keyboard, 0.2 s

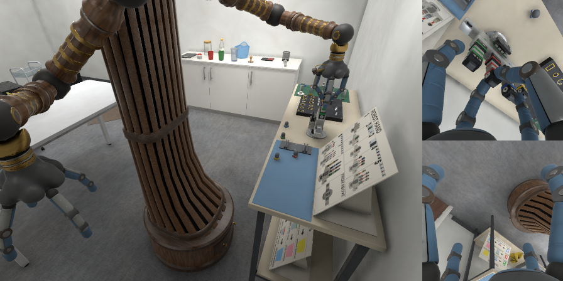R -417 467 359, 0 100 0, 43 0 90, 195, tips 0 -110 179, 109 0 179, 0 109 179, -109 0 179. L 554 450 1015, 1 100 -1, -91 2 41, 15, tips 0 18 177, 77 0 188, 0 -17 178, -79 0 188. Base. Camera 1448, -2 56 83, 100 3 0

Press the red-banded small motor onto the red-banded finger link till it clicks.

L> z13 thumb 0 25 9 index 11 0 -2 middle 0 -34 19 ring -9 0 -1
